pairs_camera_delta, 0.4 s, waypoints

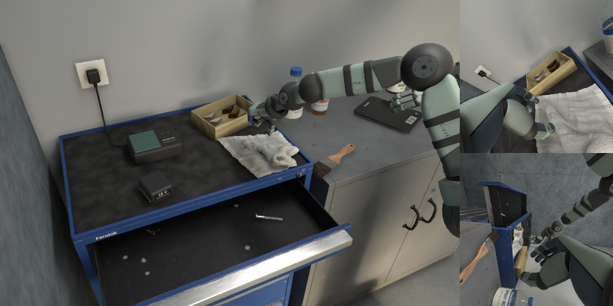R 481 -127 1024, -53 26 81, -81 11 -57, 31, tips 13 18 105, 18 61 105, 3 61 105, -11 61 102. L 92 -75 1055, 2 67 75, 76 48 -44, 30, tips 13 -10 104, 13 -69 105, 5 -37 63, -8 -34 55. Camera 806, 0 -79 -61

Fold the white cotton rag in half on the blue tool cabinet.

R: position x=+0 y=+0 z=+0 grip=+1 thumb thumb_x=+0 thumb_y=+0 thumb_z=+0 index index_x=+0 index_y=+0 index_z=+0 middle middle_x=+0 middle_y=+0 middle_z=-1 | L: position x=-16 y=-5 z=+6 rotation rx=+4.4 ry=-18.2 rz=-16.9 grip=-1 thumb thumb_x=+0 thumb_y=+0 thumb_z=+0 index index_x=+0 index_y=+0 index_z=+0 middle middle_x=+0 middle_y=+1 middle_z=+0 ring ring_x=+0 ring_y=+0 ring_z=+0
